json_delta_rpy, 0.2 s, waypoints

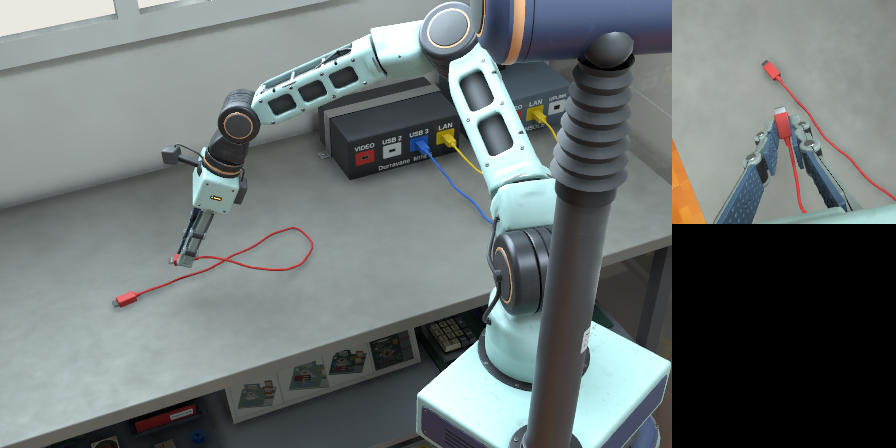R 641 118 95, 27 33 -91, 77 -64 0, 17. Base. Camera -429 816 1112, 56 -55 -61, -72 -69 -4

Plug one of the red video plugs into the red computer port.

{"arm": {"position": {"x": -9.4, "y": -51.8, "z": -0.4}, "rotation": {"roll": -0.5, "pitch": 0.2, "yaw": -9.0}, "grip": 0.00}}
